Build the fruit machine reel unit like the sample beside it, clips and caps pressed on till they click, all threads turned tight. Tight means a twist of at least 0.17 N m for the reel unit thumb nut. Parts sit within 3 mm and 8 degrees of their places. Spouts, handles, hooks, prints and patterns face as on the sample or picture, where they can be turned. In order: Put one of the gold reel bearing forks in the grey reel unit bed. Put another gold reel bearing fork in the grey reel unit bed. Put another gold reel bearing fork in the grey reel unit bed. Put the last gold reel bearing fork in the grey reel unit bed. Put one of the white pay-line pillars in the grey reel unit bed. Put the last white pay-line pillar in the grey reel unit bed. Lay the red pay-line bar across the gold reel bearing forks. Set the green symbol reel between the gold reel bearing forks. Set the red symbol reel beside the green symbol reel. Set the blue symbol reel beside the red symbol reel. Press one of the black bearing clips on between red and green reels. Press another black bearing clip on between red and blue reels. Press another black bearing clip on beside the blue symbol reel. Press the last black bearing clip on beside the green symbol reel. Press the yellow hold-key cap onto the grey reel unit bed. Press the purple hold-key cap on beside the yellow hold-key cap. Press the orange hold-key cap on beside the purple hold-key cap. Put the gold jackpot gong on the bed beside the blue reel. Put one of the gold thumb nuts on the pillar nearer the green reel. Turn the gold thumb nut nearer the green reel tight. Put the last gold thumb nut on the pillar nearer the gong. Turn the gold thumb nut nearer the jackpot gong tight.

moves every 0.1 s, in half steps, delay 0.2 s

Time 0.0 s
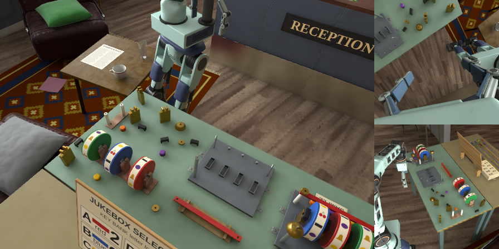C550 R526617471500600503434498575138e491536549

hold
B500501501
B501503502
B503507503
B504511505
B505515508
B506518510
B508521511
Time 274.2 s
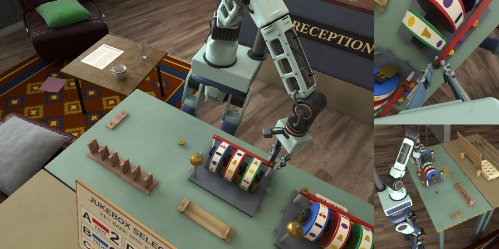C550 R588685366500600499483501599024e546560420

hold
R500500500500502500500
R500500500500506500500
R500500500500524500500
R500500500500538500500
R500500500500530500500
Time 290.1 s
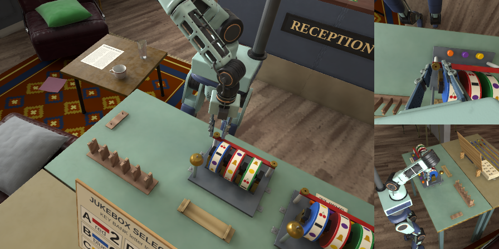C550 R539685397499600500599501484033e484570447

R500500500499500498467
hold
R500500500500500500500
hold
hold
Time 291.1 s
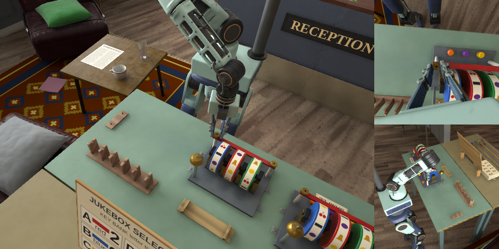C550 R538685397499600500592501461023e485568448

R503500501500608500500e541464501
R503500501500610500500
R503500501500612500500
R502500499500610500500
R502500499500608500500e547470498
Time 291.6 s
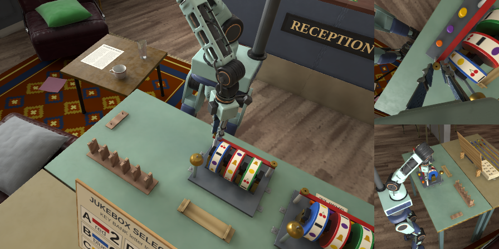C550 R538685397499600500515500401023e497557448

R502500499501610502500
R502500499501612502500
R502500499500608500500
R502500499500610500500e540482499
R502500499500612500500
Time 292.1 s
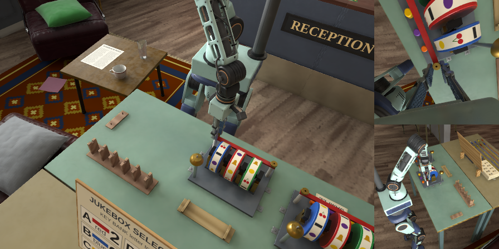C550 R538685397499600500424499435023e511549448

R502500499500610500500
R502500499501608502500
R500500500501610502500e536490498
R500500500499610503500
R500500500499608503500
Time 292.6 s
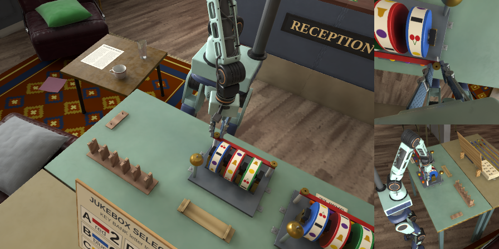C550 R539685397500600500406500533023e521546447

R500500500501610502500
R500500500501608502500
R498500501501608502500e524496497
R498500501501612502500
R498500501501610502500
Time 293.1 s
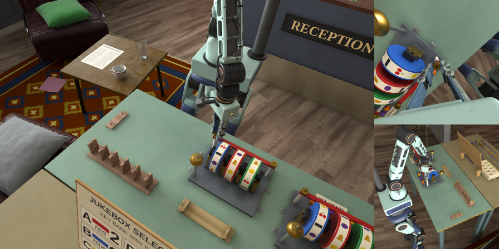C550 R539685397500600500479500598023e530544447

R498500501501608502500
R498500501501610502500
R496500502501610502500
R496500502501610502500e521498498
R496500502501588502500
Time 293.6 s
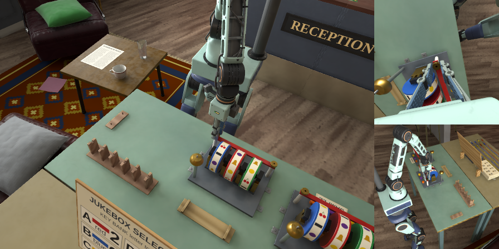C550 R539685397500600500572500569023e537543446

R496500502501542502500
R497500503501510502500
hold
hold
R497500503501498502510
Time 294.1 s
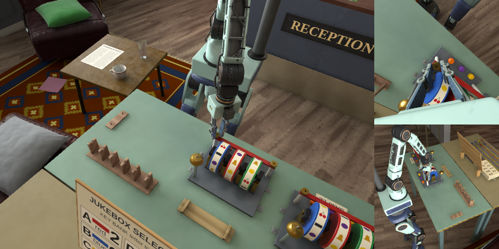C550 R539685397500600500594500535023e539543446

hold
R500500500
hold
R502500499500476500500
R500500500500432500500
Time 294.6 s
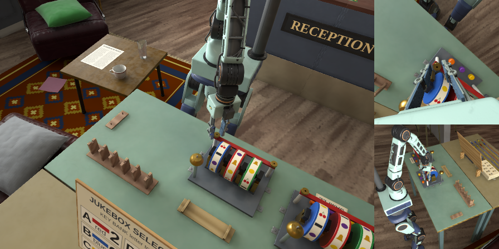C550 R539685397499600500593501536033e539543446

R500500500500402500500
R500500500500394500500
R500500500502392499500e470504501
R500500500502390499500
R499500498501390497500
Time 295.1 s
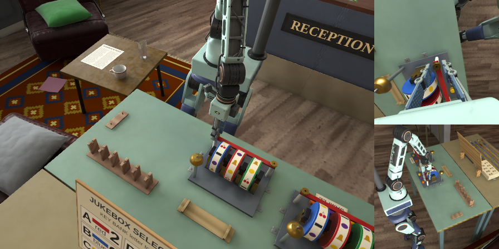C550 R539685397499600500537500593033e534543446

R502500499501392497500
R502500499499392498500
R500500500500394500500
R500500500500390500500e464508502
R500500500502392499500
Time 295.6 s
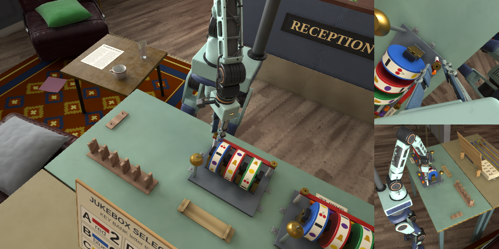C550 R539685397499600500440499580033e527544447

R500500500501394497500
R502500499499392498500
R500500500500392500500
R500500500500392500500e459514499
R500500500500392500500
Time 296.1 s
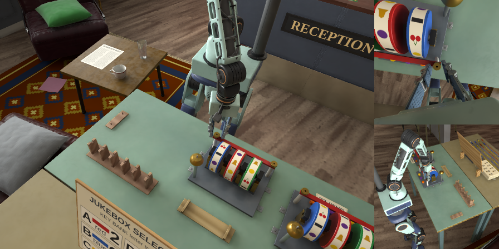C550 R539685397499600500400499492033e518547447

R500500500500392500500
R500500500502392499500
R502500499502394499500e448528500
R500500500499392498500
R500500500499390498500
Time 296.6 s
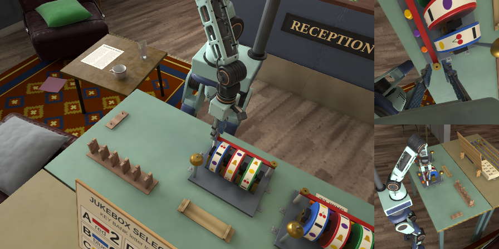C550 R539685397499600500453500412033e506552447

R500500500500394500500
R502502499500392500500
R500500500500390500500e450540499
R500500500500392500500
R500500500500394500500
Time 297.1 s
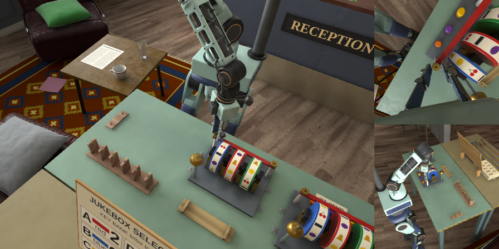C550 R539685397499600500552500414033e492561448

R500500500500392500500
R500500500500418500500e469534498
R500502500500460500500
hold
R500500500
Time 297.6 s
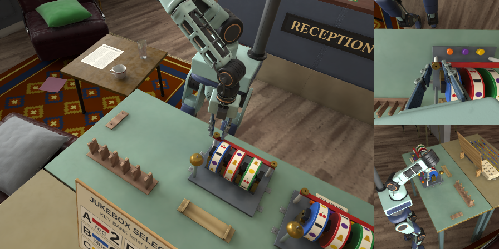C550 R539685397499600500597501475033e484570447

R500500500500500500466
hold
R500500500
hold
hold
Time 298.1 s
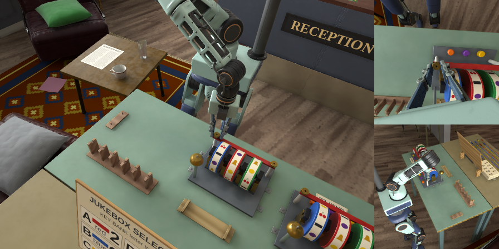C550 R538685397499600500597501476024e484570447

hold
R504500498500526500500
R504500498500568500500
R504500500500600500500
R504500500500610500500e540460503
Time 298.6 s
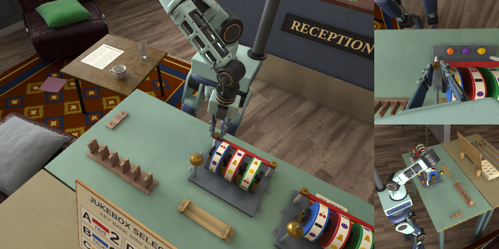C550 R538685397499600500589501454023e486567447

R504500500500614500500
R504500500500614500500
R504500500500612500500e548464500
R504500498500614500500
R504500498500614500500
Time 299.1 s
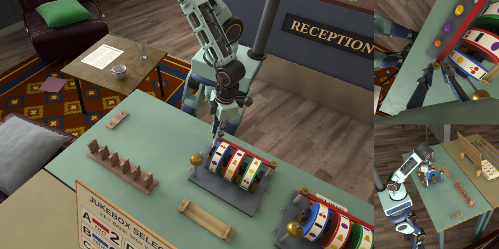C550 R538685397499600500508500400023e498557448

R504500498500610500500e549472498
R504500498501612502500
R504500498501610502500
R504500498498612501500e545480499
R504500498498610501500
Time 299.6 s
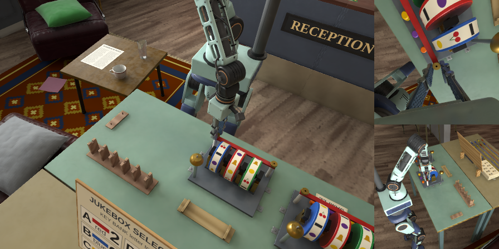C550 R538685397499600501418500443023e511549447

R503500497499614503500
R501500497499614503500
R501500497499612503500
R501500497499610503500e534492499
R499500498499610503500
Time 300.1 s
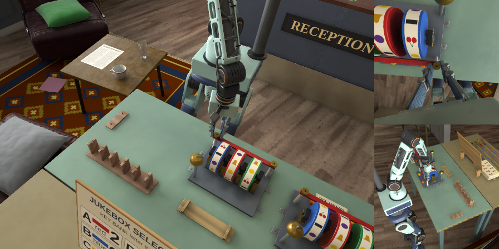C550 R539685397500600500409500541023e522545447

R499500498499612503500
R499500498501612502500
R499500498501612502500
R497500499501608502500
R497500499501610502500
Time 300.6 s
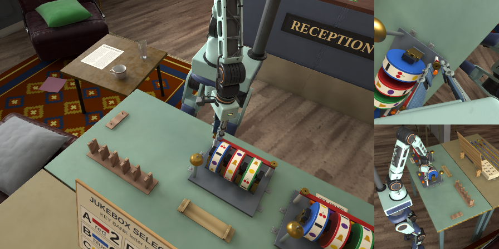C550 R539685397500600500488500599023e531544447

R498500501501610502500e521498498
R498500501499610503500
R498500501499612503500
R496500502499610503500
R496500502499584503500
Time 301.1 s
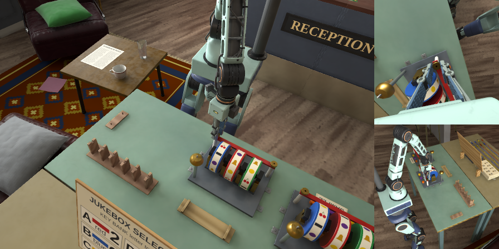C550 R539685397500600500579500561023e537543446

R498500501501542502500
hold
hold
R499500503501498502510
hold
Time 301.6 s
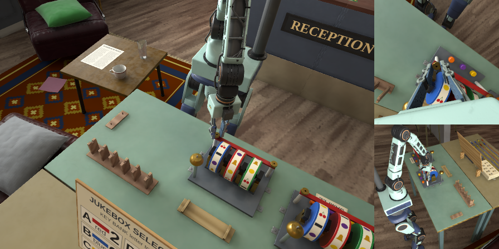C550 R539685397500600500596500527023e540543446

hold
hold
R500500500500492500500
R499500498500454500500
R501500497500414500500
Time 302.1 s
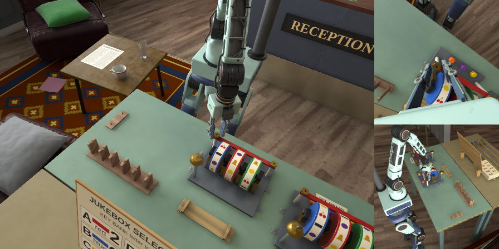C550 R539685397499600500596501529034e540543446

R502500499500394500500
R500500500500390500500
R500500500501390497500
R500500500501392497500
R500500500500390500500
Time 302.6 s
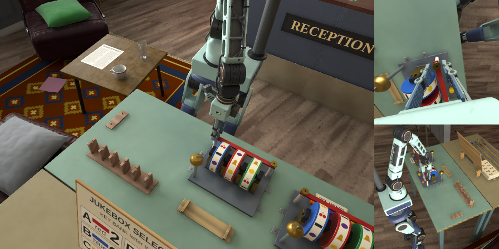C550 R539685397499600500534500594034e535543446

R500500500500390500500e468504502
R502500499502390499500
R500500500502390499500
R500500500501392497500
R500500500501390497500
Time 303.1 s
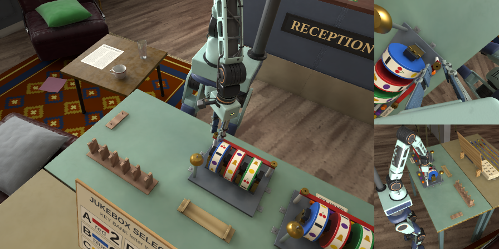C550 R539685397499600500438499578034e527544447

R500500500500390500500
R502500499500392500500e462510502
R502500499500390500500
R499500498499392498500
R501500502502392499500
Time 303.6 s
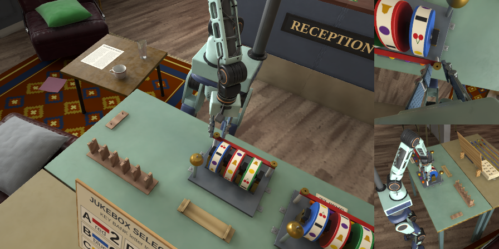C550 R539685397499600500401499486034e518547447

R500500500502390499500
R500500500500390500500e451522501
R500500500499392498500
R500500500499390498500
R500500500500392500500
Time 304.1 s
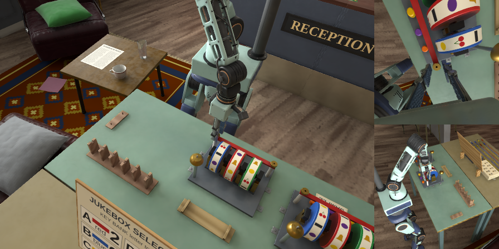C550 R539685397499600500461500408034e506552448

R500500500500392500500
R502500499500390500500e450538499
R500500500500390500500
R500500500500388500500
R500500500500390500500
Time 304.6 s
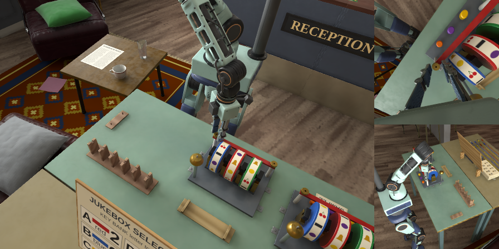C550 R539685397499600500557500418034e493561448

R500502500500398500500
R500502500500436500500e473528498
R500500500500478500500
hold
R502500499500500500466
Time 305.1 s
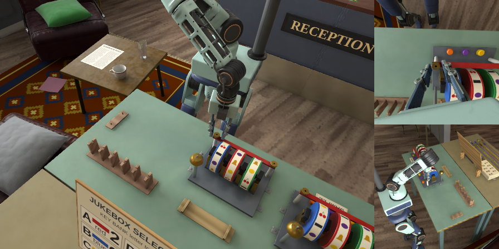C550 R539685397499600500597501475034e485568447

hold
hold
hold
hold
hold
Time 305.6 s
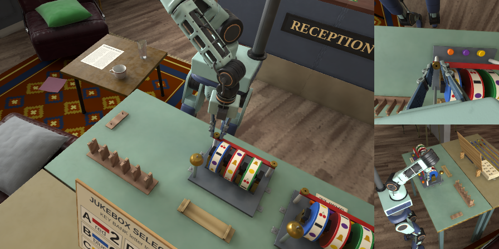C550 R538685397499600500597501475024e485568447

R504500500499508498500
R504500500499544498500
R504500500500582500500
R504500500500602500500
R504500500500606500500e539464501
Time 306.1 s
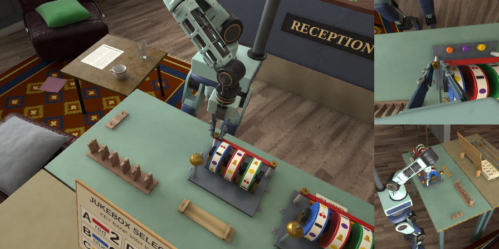C550 R538685397499600500585501447023e489565447

R506500500500606500500
R506500500500606500500
R506500500500606500500
R506500498500604500500e543472500
R506500498500606500500
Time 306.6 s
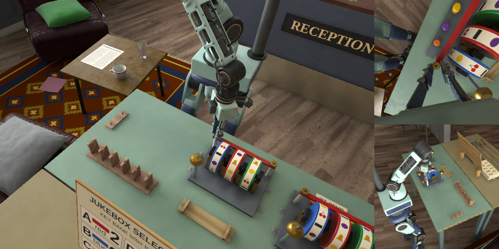C550 R538685397499600500504500400023e500555448

R506500498498606501500
R506500498498606501500
R505500496498608501500e542480498
R505500496498606501500
R505500496498606501500
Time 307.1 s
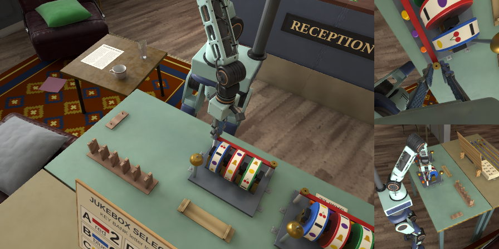C550 R538685397499600501419500441023e512549447

R503500497498606501500
R503500497499606503500
R502500495499604503500e535490496
R500500496499606503500
R500500496499604503500
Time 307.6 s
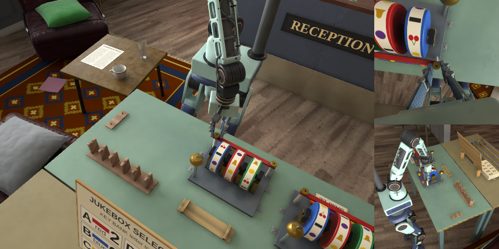C550 R539685397500600501406499534023e522546447

R500500496499606503500
R498500496499604503500
R498500496499606503500
R499500498499606503500e524496497
R497500499499608503500
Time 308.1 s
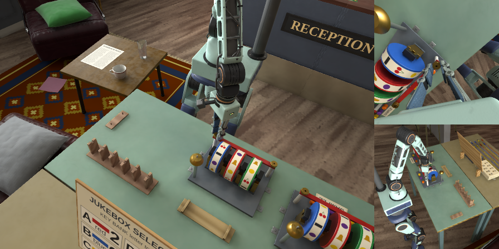C550 R539685397500600500473500596023e531544447

R497500499501604502500
R497500499501600502500
R497500499499562503500
hold
R498500501500504500500
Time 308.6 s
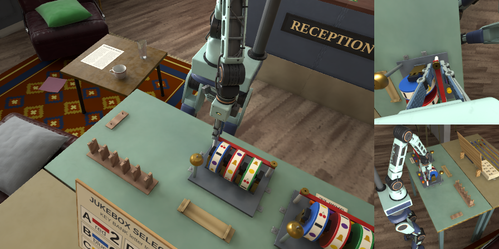C550 R539685397500600500555500584023e536543446

hold
hold
R498500501501520502500
R498500501499538503500
R498500501499528503500
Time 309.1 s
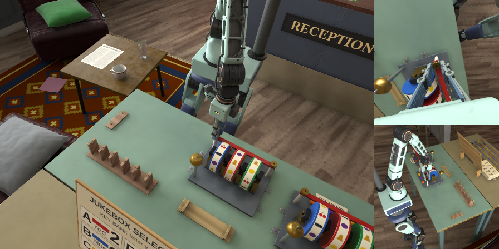C550 R539685397500600500562500579023e537543446

hold
hold
R498500501500500500510
hold
R500500500
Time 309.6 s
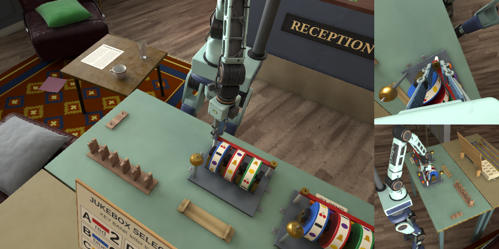C550 R539685397500600500571500570026e537543446

hold
R502500499498492501500
R500500500500454500500
R500500500500414500500
R500500500500394500500e471504503
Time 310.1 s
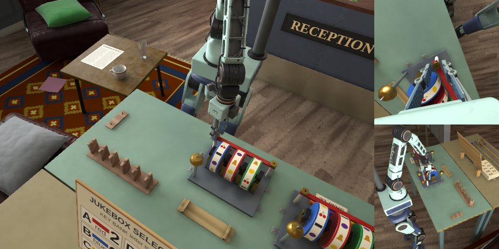C550 R539685397499600500560500580034e537543446

R502500499502392499500
R500500500502392499500
R502500499499390498500
R500500500499392498500
R500500500502392499500
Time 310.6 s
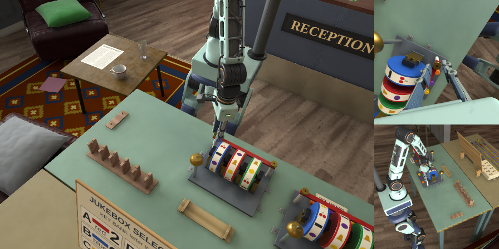C550 R539685397499600500465500594034e530544447

R500500500502392499500
R500500500500388500500e462510502
R500500500500392500500
R500500500502392499500
R502500499501390497500
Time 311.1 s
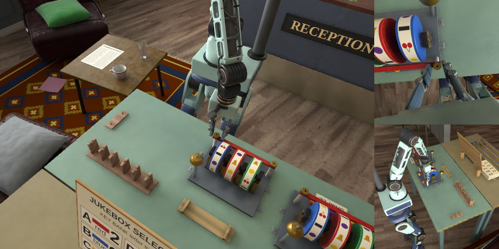C550 R539685397499600500402499520034e521546447

R500500500499392498500
R500500500500390500500e455518501
R502500499500392500500
R499500498500392500500
R500500500500392500500
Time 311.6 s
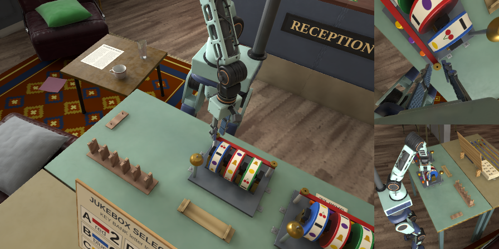C550 R539685397499600500433499426034e510550447

R501500502502392499500
R500500500502394499500e446532500
R500500500499392498500
R500500500499390498500
R502500499500390500500
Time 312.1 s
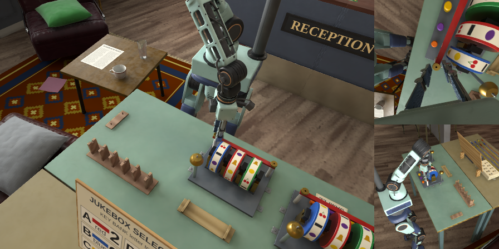C550 R539685397499600500527500404034e497558448

R502500499500392500500e455540496
R500502500500390500500
R500502500500396500500
R500500500500436500500
R500500500500478500500
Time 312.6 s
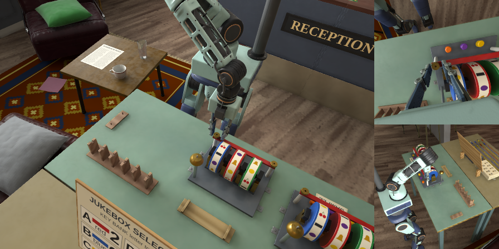C550 R539685397499600500596501471034e486568447

R500500500
R500500500500500500466
hold
hold
hold
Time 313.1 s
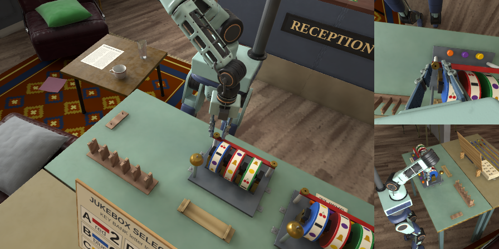C550 R538685397499600500598501481025e485569447

hold
hold
R506498500499508498500
R506498500499544498500e511488500
R506500500499582498500
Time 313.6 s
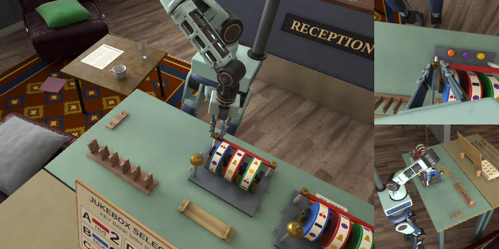C550 R538685397499600500598501479023e485568447

R506500500499600498500
R506500500500604500500
R506500500500608500500e544466502
R508500499500604500500
R508500499500606500500
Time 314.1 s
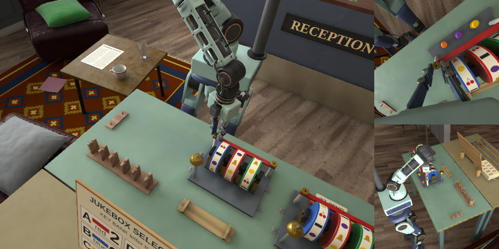C550 R538685397499600500547501412023e494560447

R508500499498606501500e547468498
R507500497497604499500
R507500497497606499500
R507500497497606499500
R507500497497606499500
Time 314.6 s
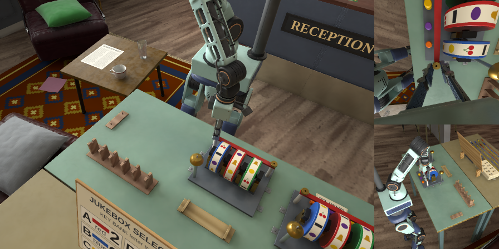C550 R538685397499600501454500411023e506552447

R507500495498608501500
R504500498500608500500e536486498
R501500502500608500500
R502500506500610500500
R503500503500610500500
